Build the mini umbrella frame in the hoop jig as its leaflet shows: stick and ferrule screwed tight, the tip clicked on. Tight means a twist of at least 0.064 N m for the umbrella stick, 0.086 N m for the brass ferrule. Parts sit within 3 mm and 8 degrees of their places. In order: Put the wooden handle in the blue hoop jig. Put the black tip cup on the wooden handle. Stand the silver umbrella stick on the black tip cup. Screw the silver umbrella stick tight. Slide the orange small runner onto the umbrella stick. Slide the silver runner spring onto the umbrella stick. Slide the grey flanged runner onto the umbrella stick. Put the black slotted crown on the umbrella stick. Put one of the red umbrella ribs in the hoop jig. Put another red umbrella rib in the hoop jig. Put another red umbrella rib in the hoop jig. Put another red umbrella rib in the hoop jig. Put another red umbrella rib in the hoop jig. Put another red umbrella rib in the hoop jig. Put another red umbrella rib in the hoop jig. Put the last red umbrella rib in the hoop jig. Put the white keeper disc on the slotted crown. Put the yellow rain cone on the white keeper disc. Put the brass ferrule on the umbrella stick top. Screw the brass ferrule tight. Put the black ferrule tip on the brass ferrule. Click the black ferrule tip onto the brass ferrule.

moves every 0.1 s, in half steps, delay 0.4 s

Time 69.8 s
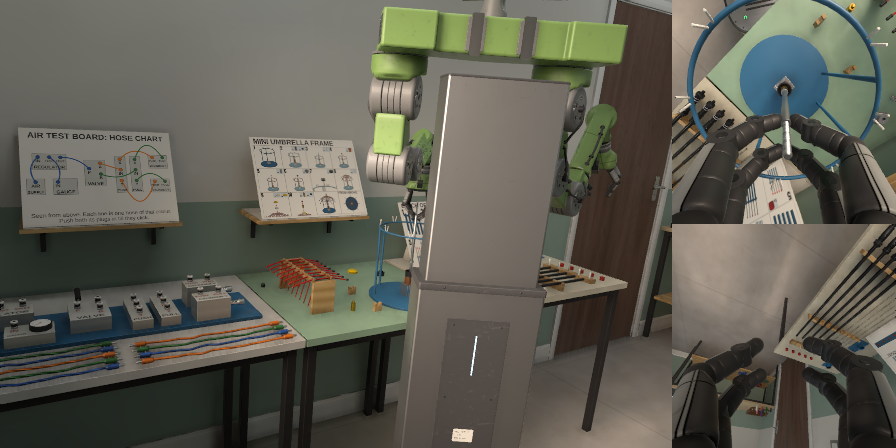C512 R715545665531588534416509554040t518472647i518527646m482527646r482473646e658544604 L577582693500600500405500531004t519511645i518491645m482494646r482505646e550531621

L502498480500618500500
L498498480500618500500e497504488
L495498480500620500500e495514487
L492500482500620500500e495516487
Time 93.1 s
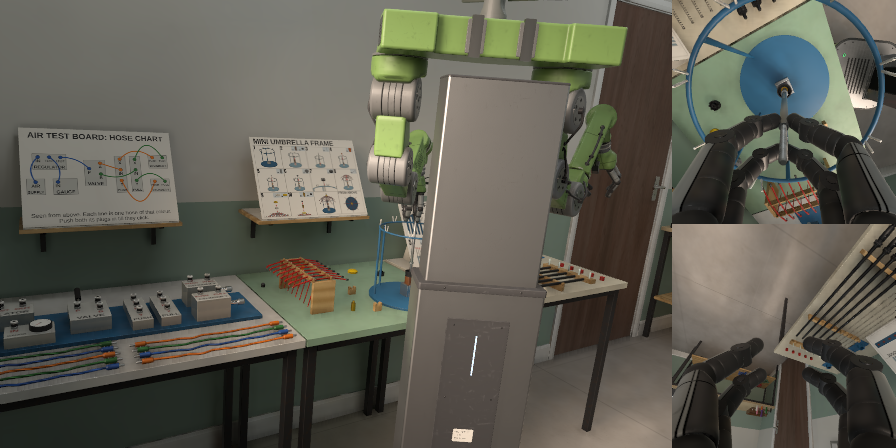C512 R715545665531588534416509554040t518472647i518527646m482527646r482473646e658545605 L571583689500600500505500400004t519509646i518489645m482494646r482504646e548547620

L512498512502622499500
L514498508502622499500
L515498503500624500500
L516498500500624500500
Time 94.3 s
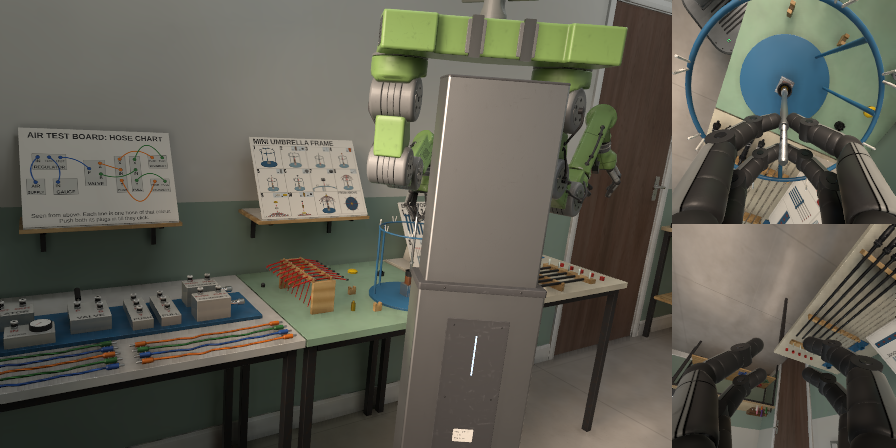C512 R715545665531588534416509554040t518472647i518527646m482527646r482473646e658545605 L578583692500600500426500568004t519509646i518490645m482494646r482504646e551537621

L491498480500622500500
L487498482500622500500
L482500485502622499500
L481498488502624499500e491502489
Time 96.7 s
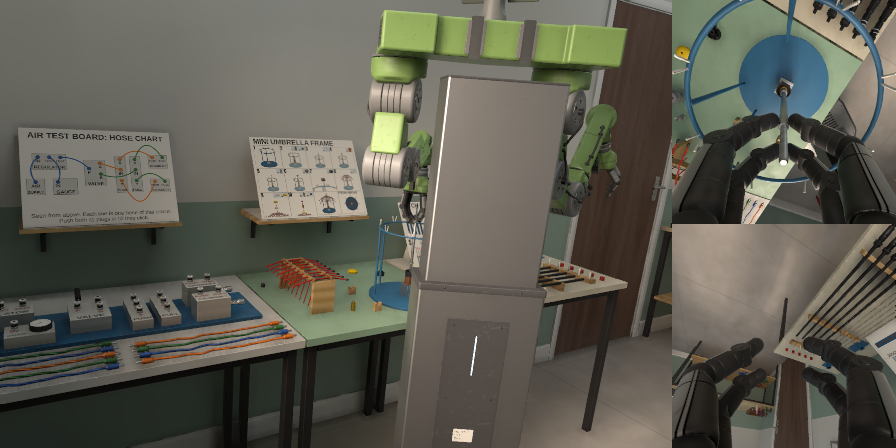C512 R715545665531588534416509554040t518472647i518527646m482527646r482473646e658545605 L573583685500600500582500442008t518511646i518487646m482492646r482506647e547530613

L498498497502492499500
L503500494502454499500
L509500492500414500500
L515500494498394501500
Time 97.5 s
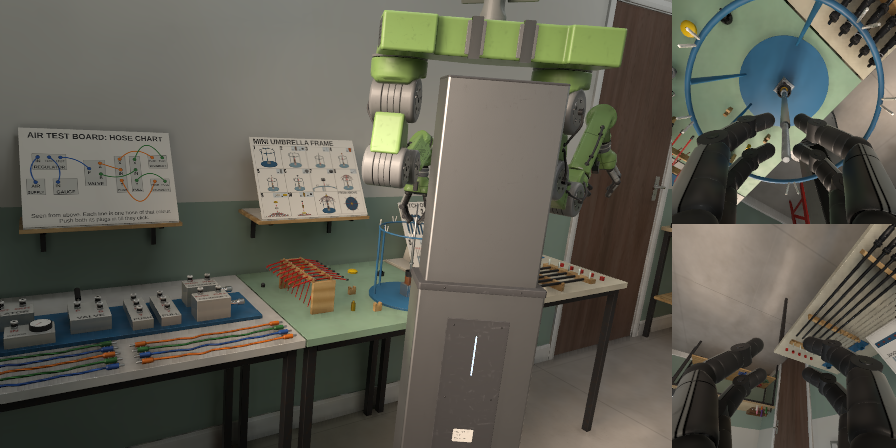C512 R715545665531588534416509554040t518472647i518527646m482527646r482473646e658545605 L574583685500600500596500471019t518517646i518483646m482483647r482518647e547532613

L511498510499388498500
L507500512500388500500
L505500513500388500500
L502498515500388500500
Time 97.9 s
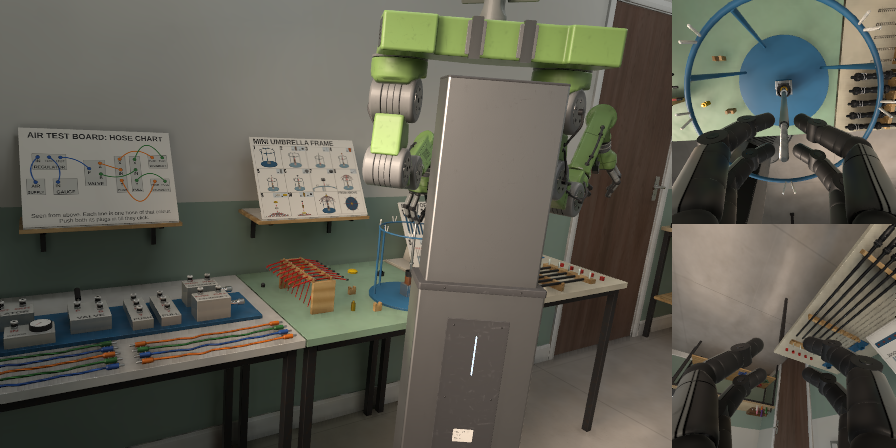C512 R715545665531588534416509554040t518472647i518527646m482527646r482473646e658545605 L577583685500600500587500550019t518517646i518483646m482483647r482518647e549536615

L497498515500388500500
L492500514500388500500
L489500513500386500500
L488498512500388500500
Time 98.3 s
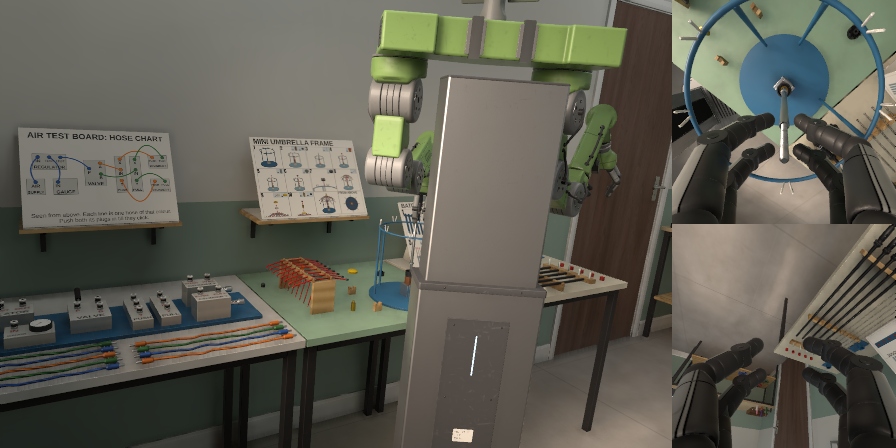C512 R715545665531588534416509554040t518472647i518527646m482527646r482473646e658545605 L580583688500600500523500597019t518517646i518483646m482483647r482518647e551540619

L484498509500388500500e497506511
L482498506500388500500e494502506
L481498504500388500500e493500504
L481498499500388500500e494502501
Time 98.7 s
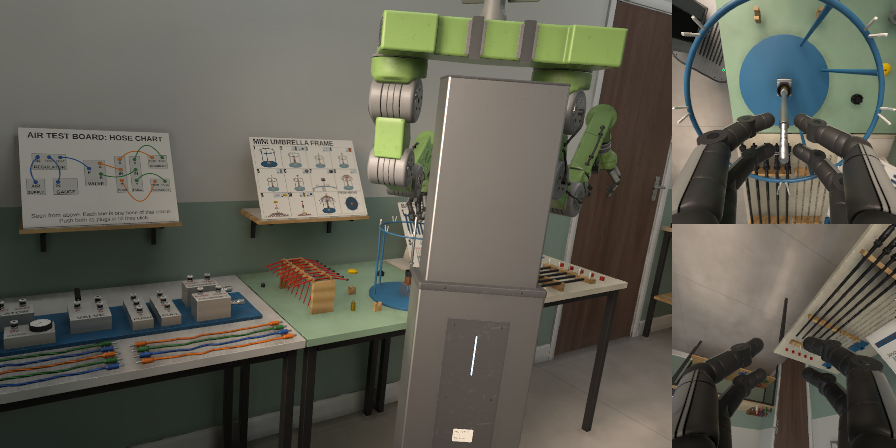C512 R715545665531588534416509554040t518472647i518527646m482527646r482473646e658545605 L579583691500600500444500583019t518517646i518483646m482483647r482518647e551543622

L482498497500394500500e495502499
L488500495500434500500e496502498
L494500497500474500500e498500501
hold
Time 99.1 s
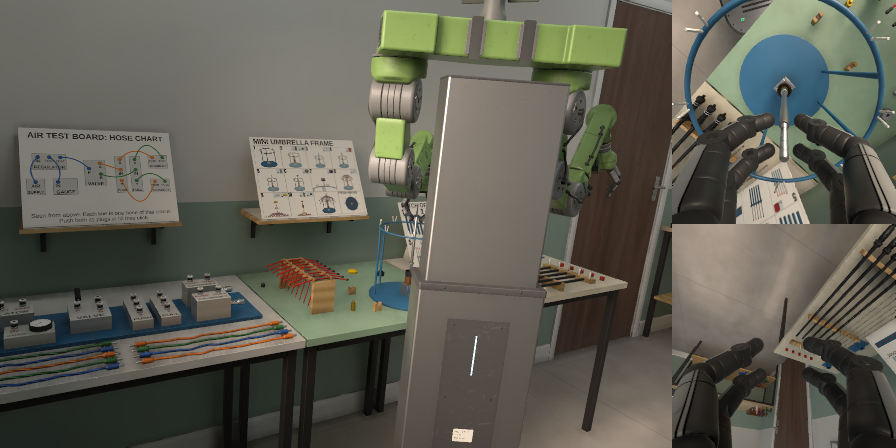C512 R715545665531588534416509554040t518472647i518527646m482527646r482473646e658545605 L576583693500600500401500516019t518517646i518483646m482483647r482518647e551544624

hold
Lt500498500i500502500m500503500r500496499
Lt500496500i500504500m500505500r500494499
hold
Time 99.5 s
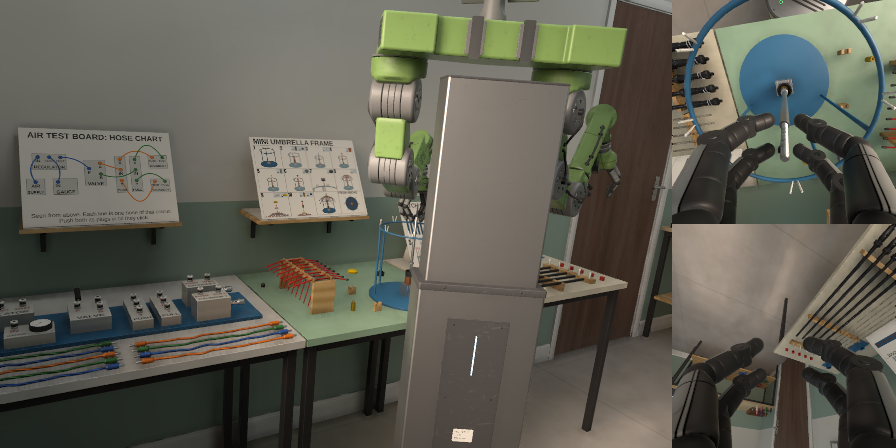C512 R715545665531588534416509554040t518472647i518527646m482527646r482473646e658545605 L574583693500600500406500466019t518517646i518483646m482483647r482518647e550544623

Lt500496500i500504500m500505500r500495500
Lt500496500i500504500m500505500r500496500
Lt500496500i500504500m500505500r500496500
Lt500498500i500504500m500505500r500495500
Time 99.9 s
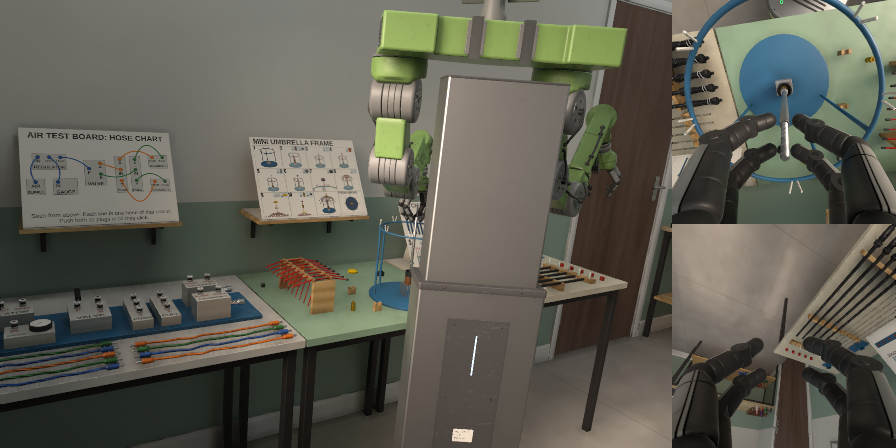C512 R715545665531588534416509554040t518472647i518527646m482527646r482473646e658545605 L574583693500600500406500465014t518515646i518485646m482486647r482514646e550544623

Lt500501500i500499500m500505500
Lm500504500r500495500
Lt500492497i500511496m500510496r500491496
Lt500479490i500530485m500527483r500474484
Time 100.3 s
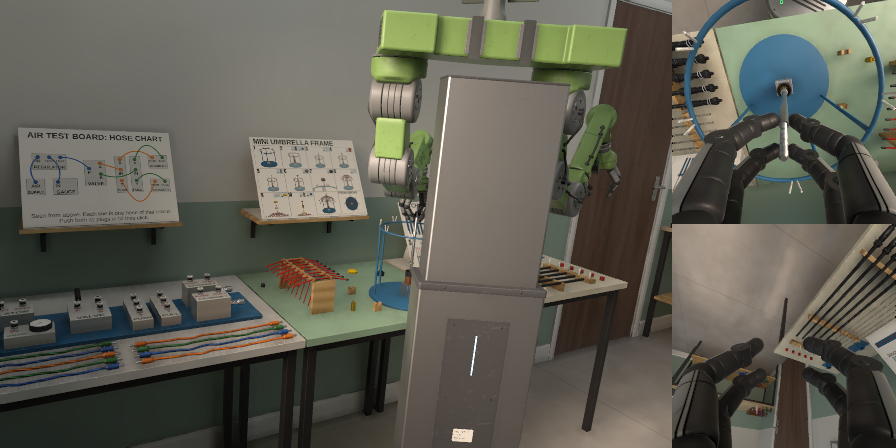C512 R715545665531588534416509554040t518472647i518527646m482527646r482473646e658545605 L574583693500600500406500466007t518511647i518488647m482491647r482509646e550544623

Lt500469481i500543470m500540467r500460468
Lt500467478i500544466m500542464r500458465
Li500544466
hold
hold
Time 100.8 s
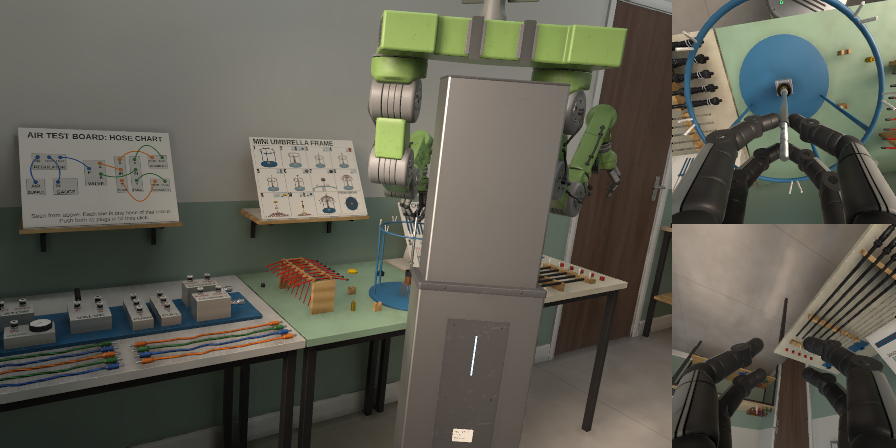C512 R715545665531588534416509554040t518472647i518527646m482527646r482473646e658545605 L574583693500600500406500466004t518510646i518490646m482495646r482506646e550544623

L499498498502508499500
L504498500502546499500
L511498498500588500500
L515498498500608500500
L516498495500612500500
L515498489500612500500
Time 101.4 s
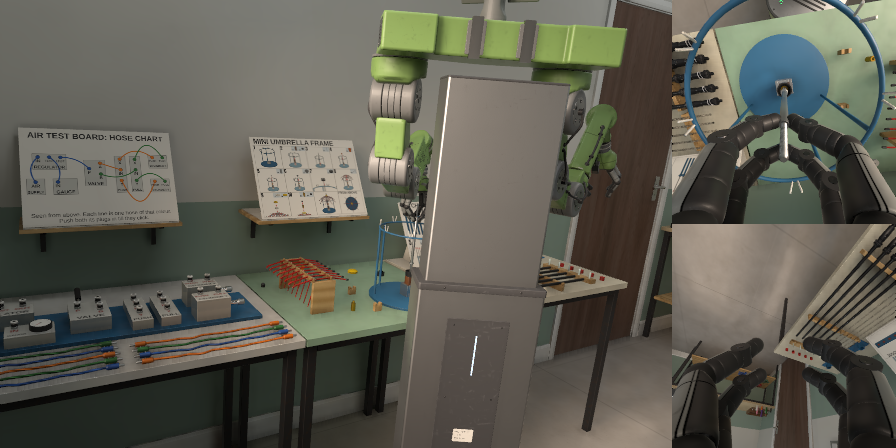C512 R715545665531588534416509554040t518472647i518527646m482527646r482473646e658545605 L574583693500600500405500467003t519509646i518490646m482496645r482505645e550544623

L512498486502614499500
L509498483502614499500
L506498483500612500500
L503498482501612502500
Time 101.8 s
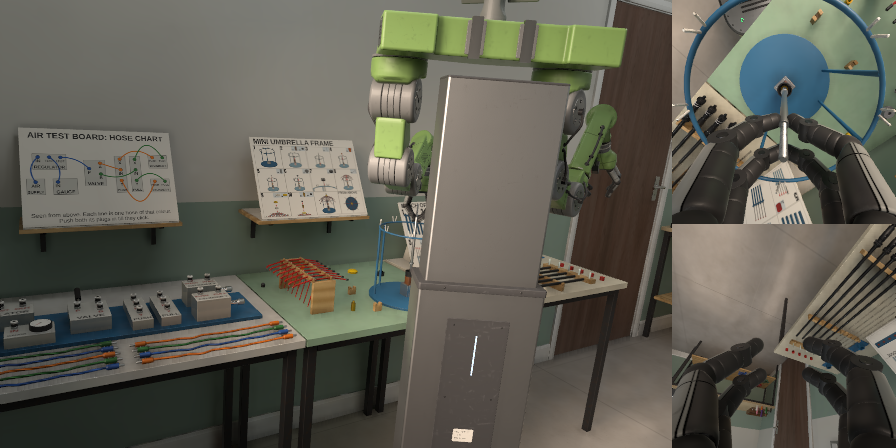C512 R715545665531588534416509554040t518472647i518527646m482527646r482473646e658545605 L576583693500600500404500527003t519509646i518490646m482496645r482505645e551541623

L501498481502612499500
L496498481500612500500
L492498482500612500500
L490498483502614499500
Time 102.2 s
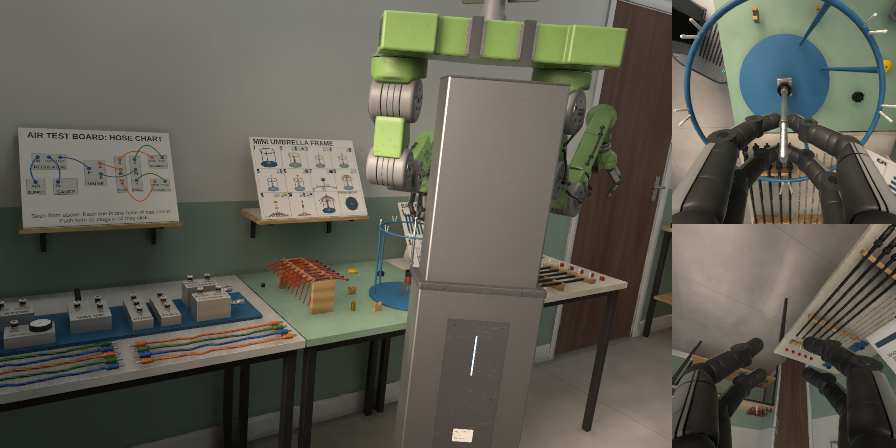C512 R715545665531588534416509554040t518472647i518527646m482527646r482473646e658545605 L579583690501600500464500593003t519509646i518490646m482496645r482505645e551538620

L486498485502614499500
L483498487501612502500
L482498490501612502500
L483500494500612500500e491492493
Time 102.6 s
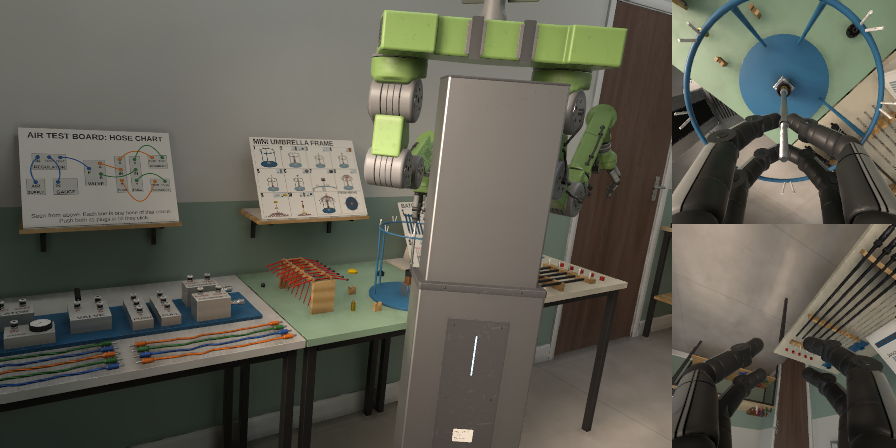C512 R715545665531588534416509554040t518472647i518527646m482527646r482473646e658545605 L579583687500600500544500590003t519509646i518490646m482496645r482505645e550535617

L480500498500614500500e494498497
L480498502500614500500e494502501
L481498504502606499500
L489498502502566499500
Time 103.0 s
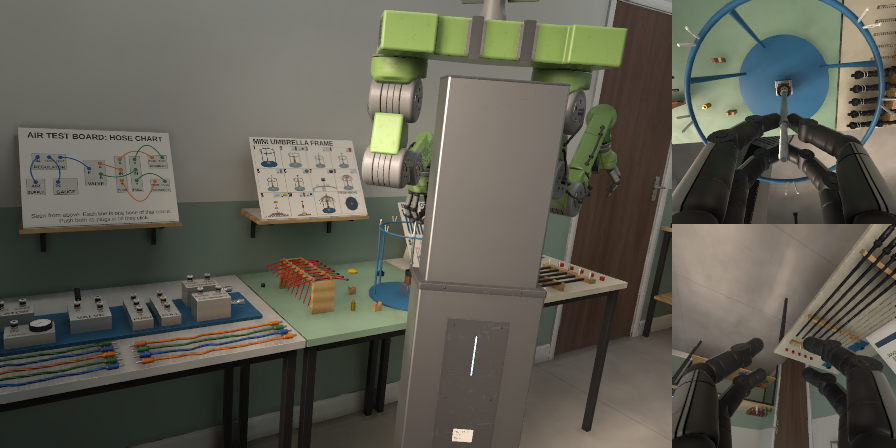C512 R715545665531588534416509554040t518472647i518527646m482527646r482473646e658545605 L577583685500600500592500539003t519509646i518490646m482496645r482505645e548532613

L496498500500526500500
hold
hold
Lt499475486i500536477m500534476r500467477
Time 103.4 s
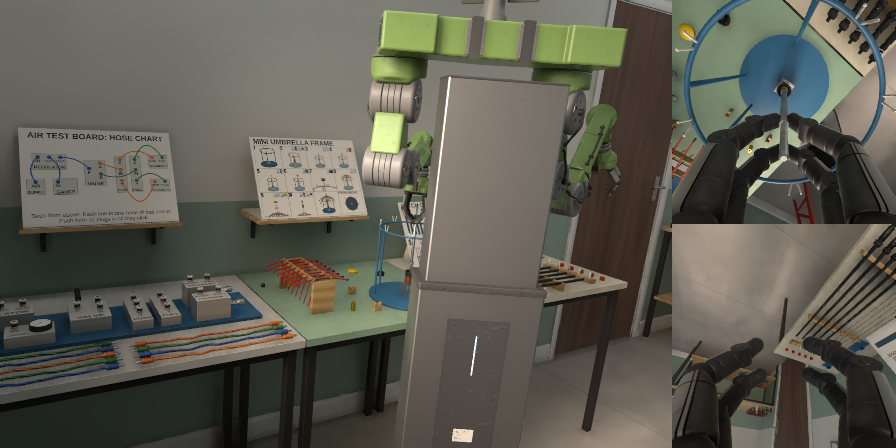C512 R715545665531588534416509554040t518472647i518527646m482527646r482473646e658545605 L573584685500600500587500451003t519509646i518490646m482496645r482505645e546532613

Lt500491496i500514494m500513494r500487494
Lt500501500i500500501m500499500r500500501
L498498497t500501500i500499500r500501500
Lt500501499i500498499m500499499r500501499
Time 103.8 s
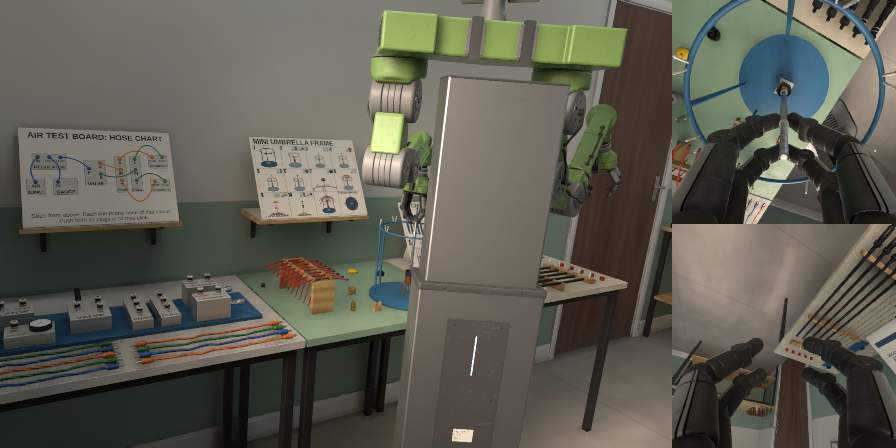C512 R715545665531588534416509554040t518472647i518527646m482527646r482473646e658545605 L572584685500600500581500441003t520509646i518490646m482495646r482505645e546531613

Lt500501499i500498499m500499499r500502499
Lt499504500i500496500m500495500r500506500
Lt499505500i500496500m500492500r500507500
Lt499504501m500493501r500507501
Lt499501501i500499501m500495501
L498498497500494500500
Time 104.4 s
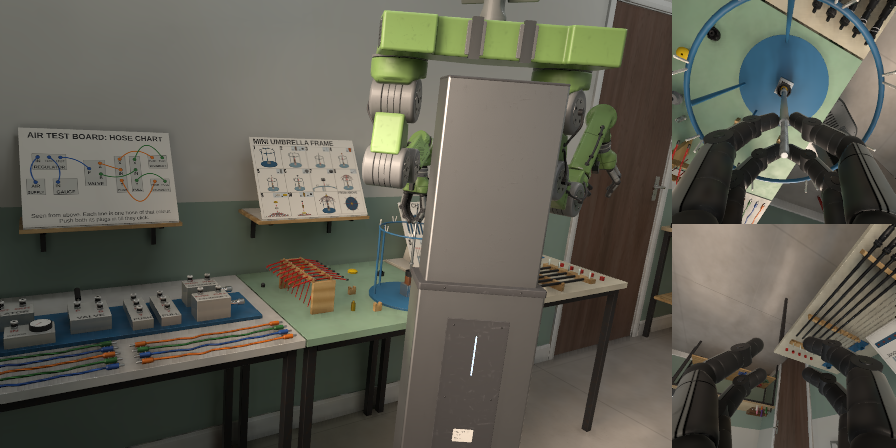C512 R715545665531588534416509554040t518472647i518527646m482527646r482473646e658545605 L572584685500600500581500441009t520512646i518487646m482493646r482508646e546531613

L502498496500466500500
L506500494500438500500i500501500
L510500494500422500500
L510498494500424500500t500496500i500504499m500503500r500498500
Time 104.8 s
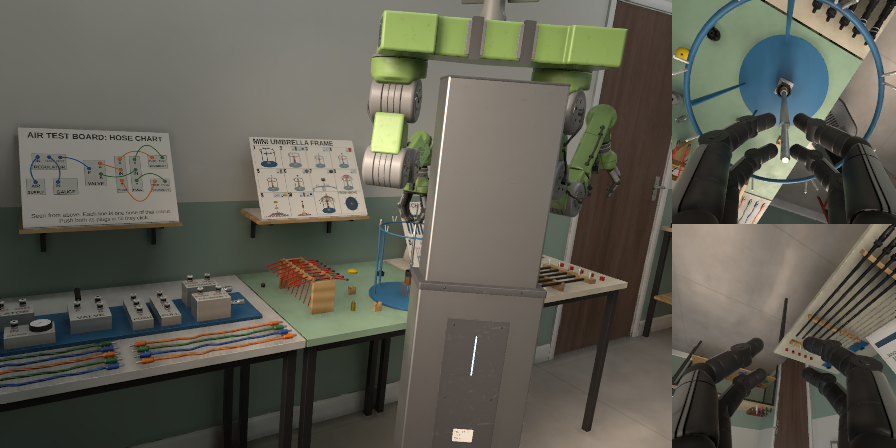C512 R715545665531588534416509554040t518472647i518527646m482527646r482473646e658545605 L573583685500600500581500441017t519517646i518484646m482486646r482515646e546531613

L505498497500452500500t500494500i500506499m500505500r500495500
Lt500494500i500506500m500505500
Lt500494500i500505500m500505500r500495500
Lt500499499i500499500m500505500r500495500
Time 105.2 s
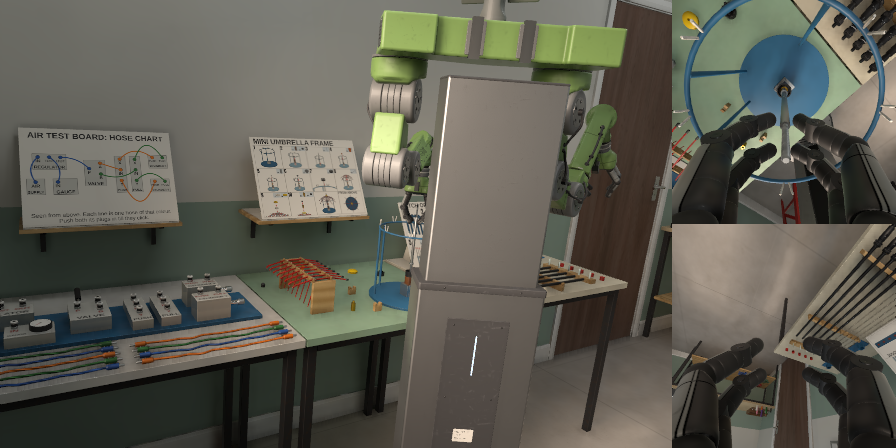C512 R715545665531588534416509554040t518472647i518527646m482527646r482473646e658545605 L574584685500600500597500476016t518516647i518484647m482485647r482515646e547533613

Lt500500499i500500499m500505500r500495500
Lm500505500r500495500
Lt500492497i500511496m500508496r500492496
Lt500479490i500528486m500526484r500475485
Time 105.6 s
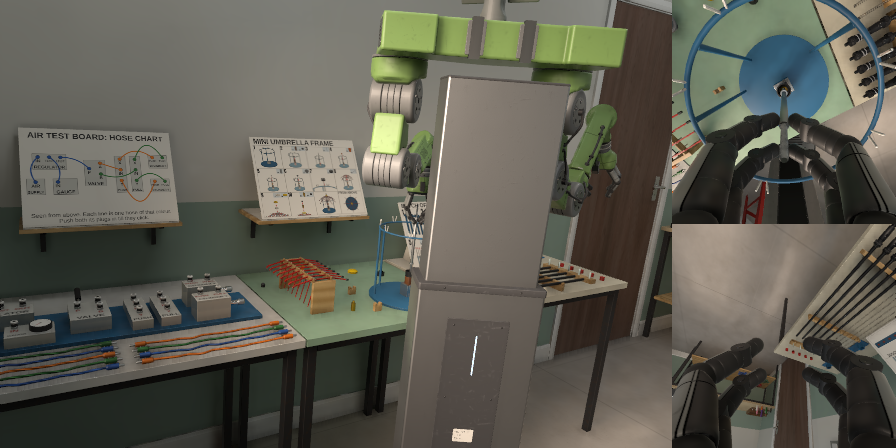C512 R715545665531588534416509554040t518472647i518527646m482527646r482473646e658545605 L575583684500600500600500497007t518511647i518488647m482490647r482511646e547534613

Lt500474485i500536478m500533476r500468477
Lt500475485r500468478
Lt500475485i500535477m500532477
hold
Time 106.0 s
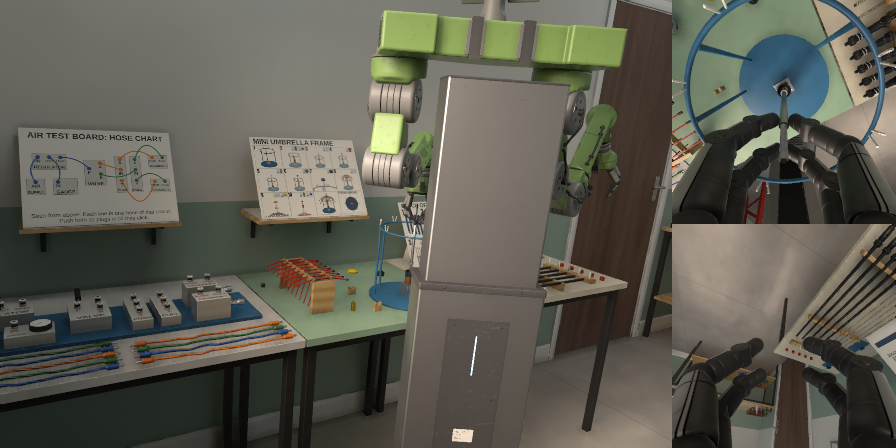C512 R715545665531588534416509554040t518472647i518527646m482527646r482473646e658545605 L575584684500600500600500496007t518511647i518488647m482494647r482507647e547534613

hold
L498498497502504499500
L494498497502532499500
L488498500500562500500
L485498502500578500500
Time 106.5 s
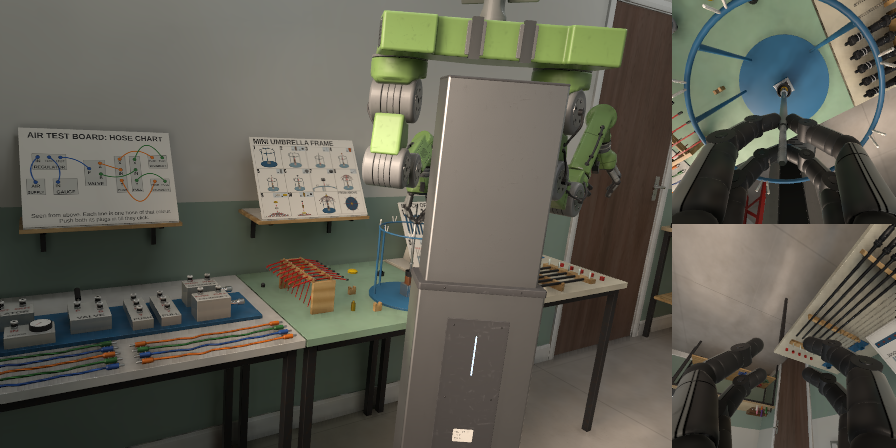C512 R715545665531588534416509554040t518472647i518527646m482527646r482473646e658545605 L575584684500600500600500496003t518508646i518489646m482496645r482505645e547534613

L488498503500576500500
L491498501500548500500t500479489i500531483m500528482r500472483
L496498500500518500500t500486493i500521489m500524486r500477487
Lt500483490i500525485m500528482r500472482
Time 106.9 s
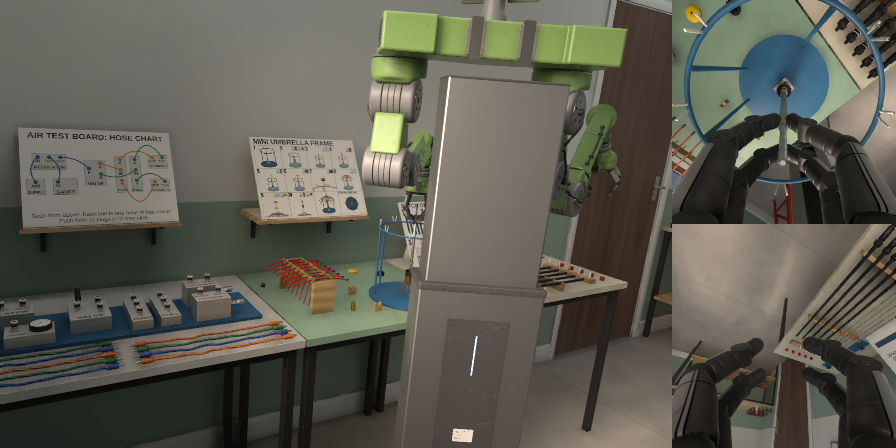C512 R715545665531588534416509554040t518472647i518527646m482527646r482473646e658545605 L574584685500600500595500467002t519508646i518490646m482496645r482505645e547533613

Lt500500502i500499502m500501501r500499501
Lt500507502i500494502m500493501r500506501
Lt499512502i500488502m500488501r500512501
L498500497t499511500m500489500
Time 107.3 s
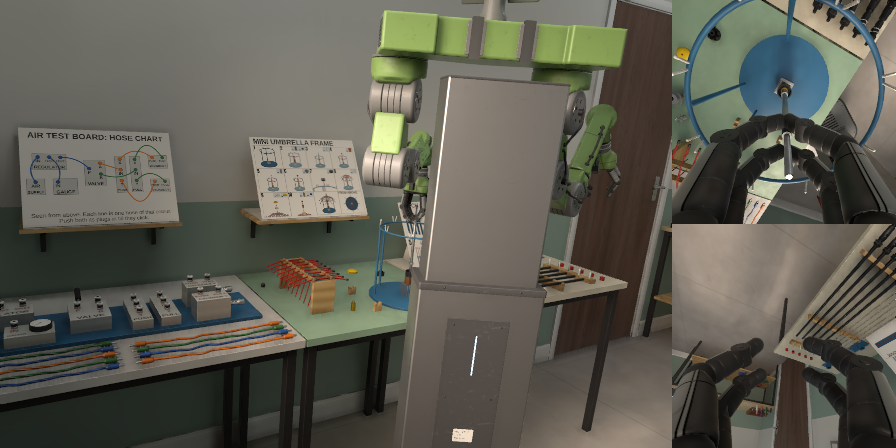C512 R715545665531588534416509554040t518472647i518527646m482527646r482473646e658545605 L573583685500600500581500441000t519505645i518495644m482495645r482505645e547531613

Lt499509500
Lt500503500
hold
L498498497502496499500t500499500
L501498495502474499500
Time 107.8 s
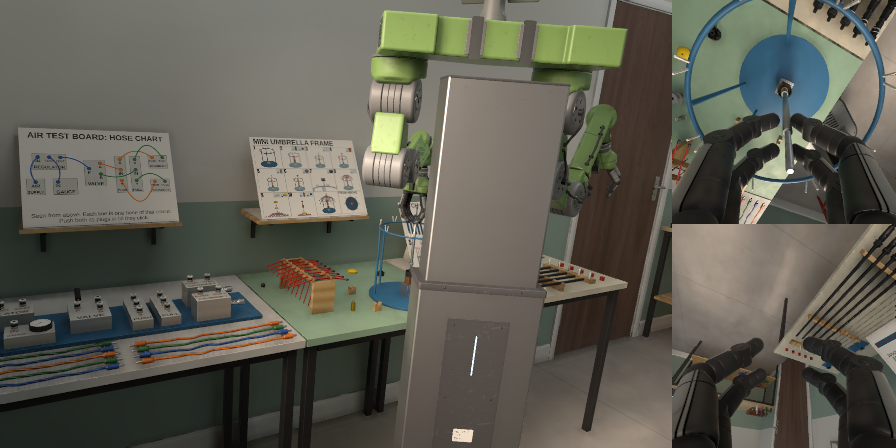C512 R715545665531588534416509554040t518472647i518527646m482527646r482473646e658545605 L572584685500600500581500442014t518515647i518486646m482486647r482514646e547531613

L506500494500450500500t500499500
L509500495500436500500
L507498496500438500500
L502498496500462500500
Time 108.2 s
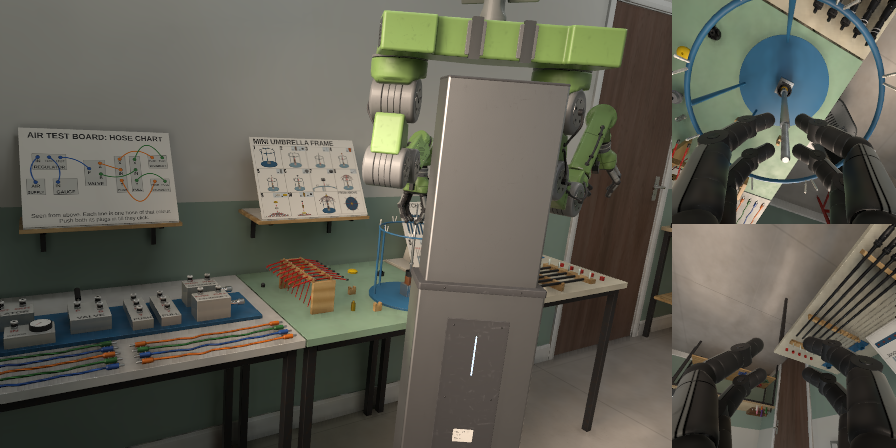C512 R715545665531588534416509554040t518472647i518527646m482527646r482473646e658545605 L573583685500600500582500443020t518518647i518483647m482483647r482517647e546531613

L501498497499486498500
hold
hold
L495500496
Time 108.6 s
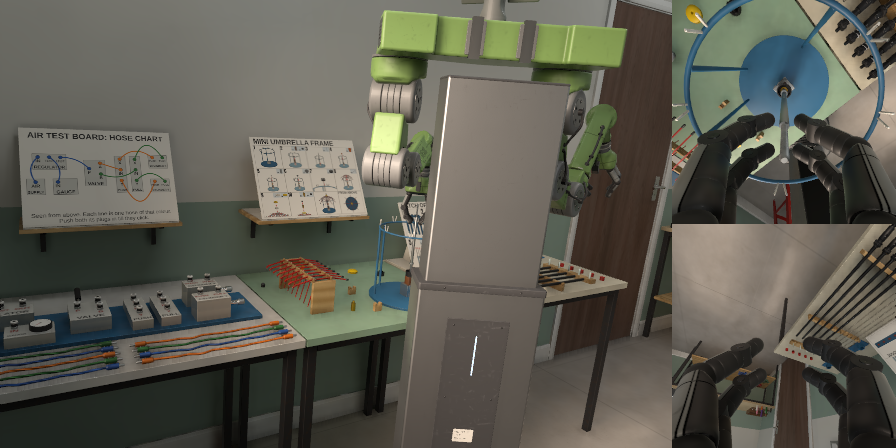C512 R715545665531588534416509554040t518472647i518527646m482527646r482473646e658545605 L574584685500600501598500480019t518517647i518483647m482482647r482517647e547534613

Lt500497500i500503500m500503500r500497500
Lt500495500i500505500m500505500r500495500
Lt500495500m500505500
Lt500495500i500505500m500506500r500495500
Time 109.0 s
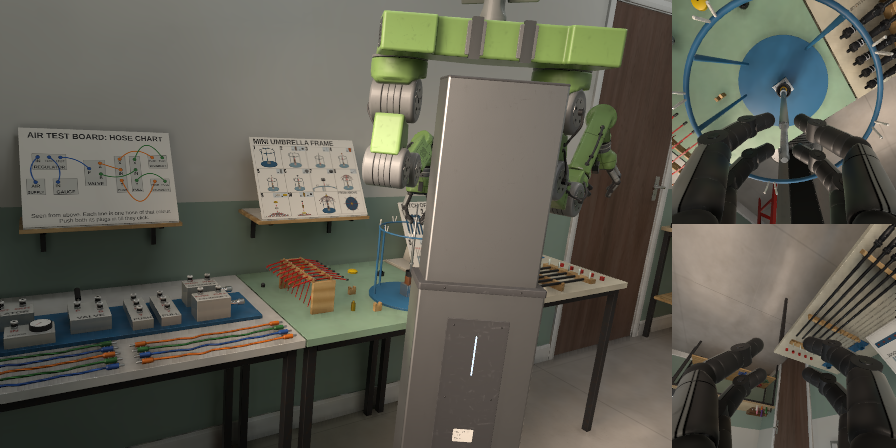C512 R715545665531588534416509554040t518472647i518527646m482527646r482473646e658545605 L575583684501600500599499486019t518517647i518483647m482482647r482517647e547534613

Lt500495500i500505500m500506500r500495500
Lt500495500i500505500m500506500r500495500
Lt500500499i500500499m500506500r500495500
Li500500499m500505500r500495500
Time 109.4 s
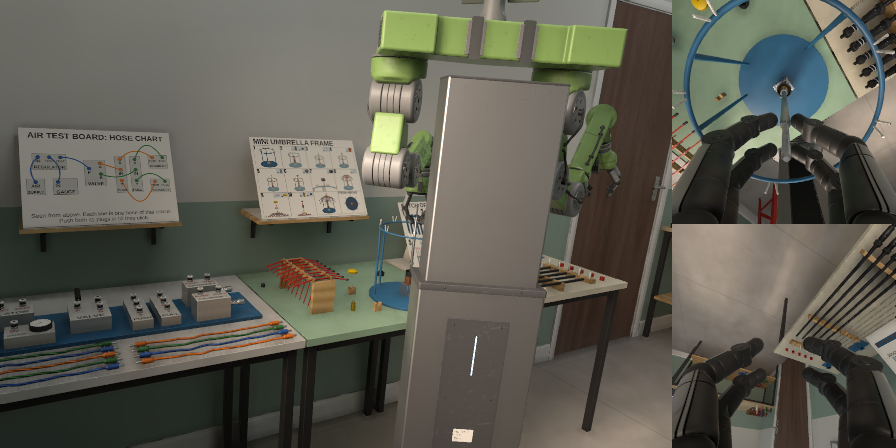C512 R715545665531588534416509554040t518472647i518527646m482527646r482473646e658545605 L574584684501600500599499486011t518513647i518486647m482486647r482514647e547534613

Lt500491496i500512495m500509495r500491496
Lt500477489i500530484m500526483r500474484
Lt500467481i500544470m500540468r500461469
Lt500466477i500546464m500542464r500458465
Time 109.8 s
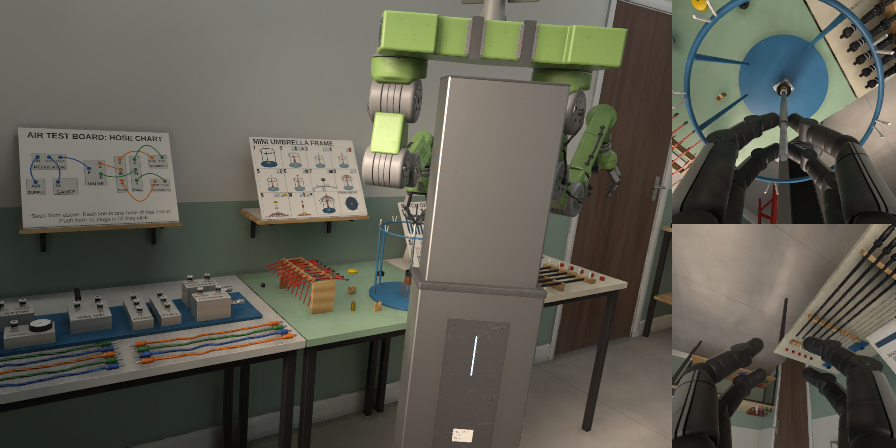C512 R715545665531588534416509554040t518472647i518527646m482527646r482473646e658545605 L574583684501600500599499486007t518511647i518488648m482493647r482508647e547534613

Lt500467478m500541465r500459466
Lm500541466
hold
Lt501468478
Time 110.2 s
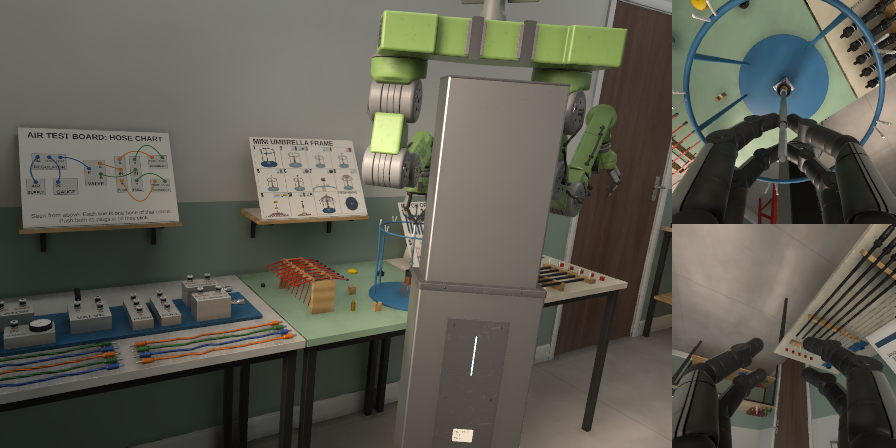C512 R715545665531588534416509554040t518472647i518527646m482527646r482473646e658545605 L574584684501600500599499486003t518508646i518489646m482496645r482505645e547534613

L498498497500504500500t501473483i500541472m500535474r500465474
L495498499500526500500t500478488i500534480m500528482r500472482
L490498499500550500500t500485493i500526488m500520489r500480489
L488498500502562499500t500483491i500528486m500522487r500478487
L489498502502560499500t500484492i500526487m500521488r500480488
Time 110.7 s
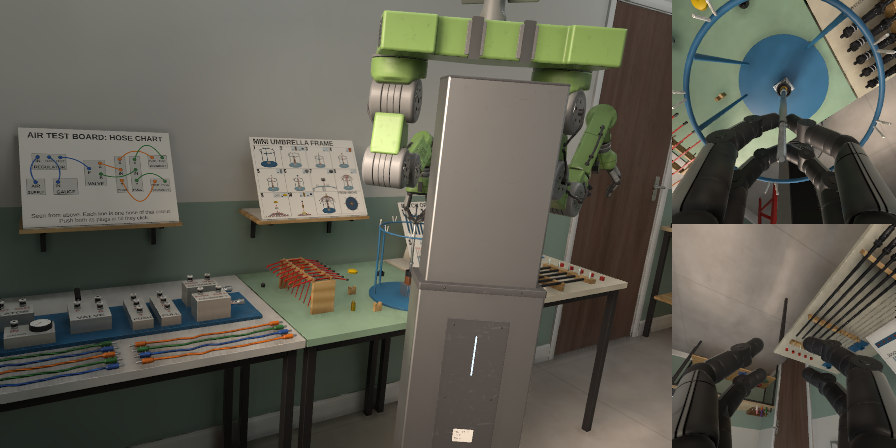C512 R715545665531588534416509554040t518472647i518527646m482527646r482473646e658545605 L574584684501600500599499486003t518508646i518489646m482496645r482505645e547534613

L492498502500538500500t499482491i500527486m500522487r500479488
L496498500500514500500r500478487
Li500528485
Lt499479488i501532481m500527483r500473483
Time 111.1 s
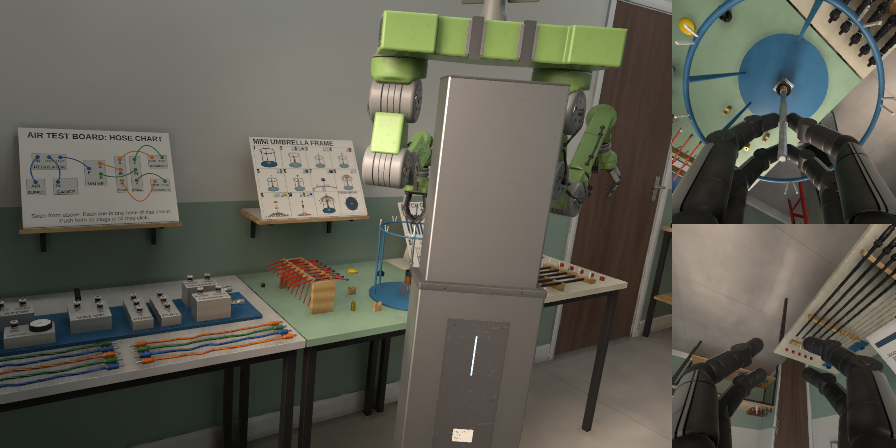C512 R715545665531588534416509554040t518472647i518527646m482527646r482473646e658545605 L573584684500600500593499463004t519508646i518489647m482495645r482505645e546532612

Lt499482491i500527486m500523487r500477487
Lt500494497i500510496m500508496r500492496
Lt500501500i500499500m500499500r500501500
Lt500501500i500499500m500499500r500501500
